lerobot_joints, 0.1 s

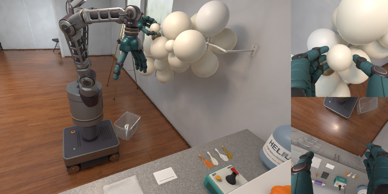R joints 18 -15 -16 83 -21 100 -66, 264 -632 1381, -1 0 -100, 90 43 -1, 202, tips 0 -119 232, 37 116 235, 0 116 235, -37 116 235. L joints -33 3 16 105 -91 46 141, 710 -60 1578, 97 -10 -21, -19 -84 -51, 101, tips 0 65 232, 37 -52 235, 0 -64 235, -37 -50 234. Torso joints 29. Camera -78 -1559 1774, 40 77 -51, 91 -41 9
{"right_j1.pos": 18.4, "right_j2.pos": -15.4, "right_j3.pos": -15.9, "right_j4.pos": 83.2, "right_j5.pos": -21.1, "right_j6.pos": 99.6, "right_j7.pos": -65.6, "right_grip.pos": 100, "right_thumb_x.pos": 0.0, "right_thumb_y.pos": -119.1, "right_thumb_z.pos": 232.0, "right_index_x.pos": 36.8, "right_index_y.pos": 116.4, "right_index_z.pos": 234.7, "right_middle_x.pos": 0.0, "right_middle_y.pos": 116.4, "right_middle_z.pos": 234.7, "right_ring_x.pos": -36.8, "right_ring_y.pos": 116.5, "right_ring_z.pos": 234.7, "left_j1.pos": -32.8, "left_j2.pos": 3.5, "left_j3.pos": 15.5, "left_j4.pos": 105.1, "left_j5.pos": -90.6, "left_j6.pos": 45.9, "left_j7.pos": 141.4, "left_grip.pos": 50, "left_thumb_x.pos": 0.0, "left_thumb_y.pos": 65.4, "left_thumb_z.pos": 231.7, "left_index_x.pos": 36.8, "left_index_y.pos": -52.4, "left_index_z.pos": 234.8, "left_middle_x.pos": 0.0, "left_middle_y.pos": -63.6, "left_middle_z.pos": 234.7, "left_ring_x.pos": -36.8, "left_ring_y.pos": -50.2, "left_ring_z.pos": 234.3, "t1.pos": 28.7}

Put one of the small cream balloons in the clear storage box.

{"right_j1.pos": 18.4, "right_j2.pos": -15.5, "right_j3.pos": -15.8, "right_j4.pos": 83.3, "right_j5.pos": -21.2, "right_j6.pos": 99.4, "right_j7.pos": -65.5, "right_grip.pos": 100, "right_thumb_x.pos": 0.0, "right_thumb_y.pos": -119.0, "right_thumb_z.pos": 232.1, "right_index_x.pos": 36.8, "right_index_y.pos": 116.3, "right_index_z.pos": 234.7, "right_middle_x.pos": 0.0, "right_middle_y.pos": 116.3, "right_middle_z.pos": 234.7, "right_ring_x.pos": -36.8, "right_ring_y.pos": 116.3, "right_ring_z.pos": 234.7, "left_j1.pos": -34.4, "left_j2.pos": -0.5, "left_j3.pos": 17.3, "left_j4.pos": 107.7, "left_j5.pos": -83.2, "left_j6.pos": 49.9, "left_j7.pos": 136.6, "left_grip.pos": 43, "left_thumb_x.pos": 0.0, "left_thumb_y.pos": 60.2, "left_thumb_z.pos": 231.2, "left_index_x.pos": 36.9, "left_index_y.pos": -48.6, "left_index_z.pos": 234.5, "left_middle_x.pos": 0.0, "left_middle_y.pos": -62.1, "left_middle_z.pos": 234.7, "left_ring_x.pos": -36.9, "left_ring_y.pos": -46.7, "left_ring_z.pos": 233.6, "t1.pos": 28.7}
